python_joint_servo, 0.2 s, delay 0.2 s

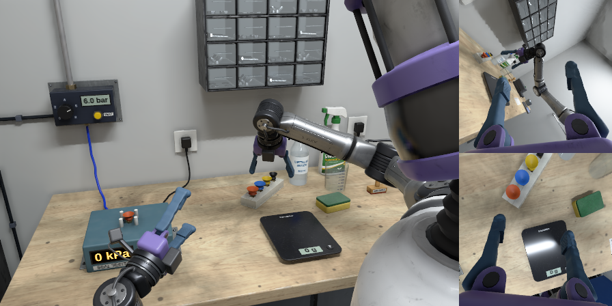R joints 62 65 -44 92 -129 109 84, 509 -547 166, 13 -41 -90, -95 -31 0, 100. L joints 41 7 -46 86 -49 35 -3, 501 -136 231, 7 -94 34, -19 32 93, 100. Torso joints 273. Camera 74 360 608, 50 -78 -36, -84 -54 -2
right.servo_j([1.074, 1.126, -0.767, 1.613, -2.245, 1.907, 1.466])
right.gripper.move(0.100)
left.servo_j([0.708, 0.114, -0.806, 1.503, -0.860, 0.606, -0.061])
left.gripper.move(0.100)
torso.move(0.273)

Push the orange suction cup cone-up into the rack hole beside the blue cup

finish()
